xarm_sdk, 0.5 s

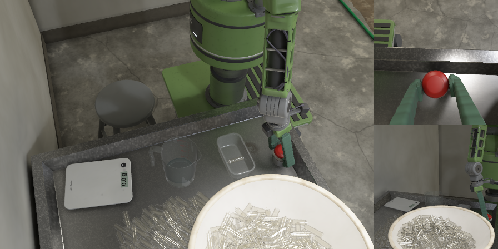R 63 527 52, -26 -4 -96, -17 99 1, 60. Camera 589 1149 1226, -18 -57 -80, -95 30 -1
arm.set_servo_cartesian([63.1, 526.9, 52.4, 179.5, -15.4, -170.0])
arm.set_gripper_position(364)

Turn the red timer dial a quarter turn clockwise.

arm.set_servo_cartesian([62.8, 524.0, 43.3, 180.2, -15.1, -192.1])
arm.set_gripper_position(310)
